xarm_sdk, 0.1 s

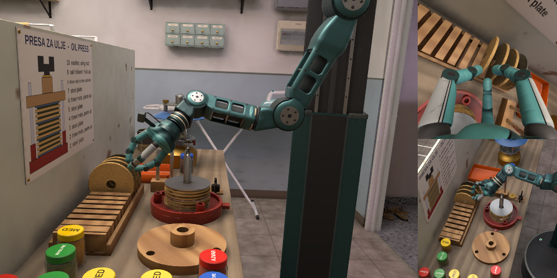R 298 -526 105, 18 -68 -71, -96 -26 1, 22, tips 0 -20 152, 16 9 152, -17 10 153. Base. Camera 1172 -85 374, -95 -25 -20, -26 96 4
arm.set_servo_cartesian([298.3, -526.3, 104.7, 179.0, -45.0, -74.0])
arm.set_gripper_position(126)
arm.move_thumb(0.0, -19.5, 152.3)
arm.move_index(16.3, 9.4, 152.1)
arm.move_middle(-16.8, 9.7, 152.5)
base.move(0.0, 0.0, 0.0)

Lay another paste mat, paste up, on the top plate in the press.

arm.set_servo_cartesian([299.0, -526.6, 103.9, 179.4, -45.2, -74.4])
arm.set_gripper_position(125)
arm.move_index(16.6, 9.5, 152.3)
arm.move_middle(-16.7, 9.6, 152.2)
